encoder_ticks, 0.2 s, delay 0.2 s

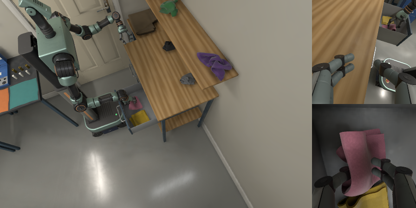R joints -16 12 97 18 -67 -1, 373 -276 676, 23 11 -97, 97 0 23, 29, tips 0 -24 146, 12 22 147, -12 23 147. L joints 19 24 84 70 -95 23, 533 224 914, 10 -72 -68, -96 -25 12, 39, tips 0 29 146, 12 -28 146, -12 -28 146. Torso joints 743. Base. Camera 406 -1082 2148, 10 43 -90, 93 -35 -6
1862,2181,3154,2248,1283,2040,29,0,-24,146,12,22,147,-12,23,147,2267,2322,3005,2847,963,2312,39,0,29,146,12,-28,146,-12,-28,146,743,0,0,2048

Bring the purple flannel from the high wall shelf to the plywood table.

1855,2191,3196,2252,1244,2055,27,0,-23,145,12,22,147,-12,21,147,2267,2322,3005,2847,963,2312,40,0,29,145,12,-28,146,-12,-28,146,743,0,0,2048
